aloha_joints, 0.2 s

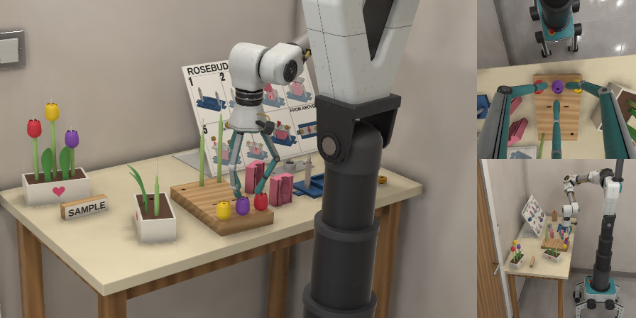R joints 70 36 -115 130 52 -75 53, 343 -61 91, 0 0 -100, 64 77 0, 43, tips 0 -28 199, 24 14 199, -24 14 199. Torso joints 531. Camera -847 1065 785, 69 -64 -36, -67 -74 4
[1.217, 0.633, -2.001, 2.267, 0.916, -1.311, 0.917, 0.24, 0.000, -0.028, 0.199, 0.024, 0.014, 0.199, -0.024, 0.014, 0.199, 0.531]

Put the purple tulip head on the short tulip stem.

[1.187, 0.620, -2.013, 2.223, 0.887, -1.287, 0.907, 0.24, 0.000, -0.027, 0.199, 0.024, 0.014, 0.199, -0.024, 0.014, 0.199, 0.531]
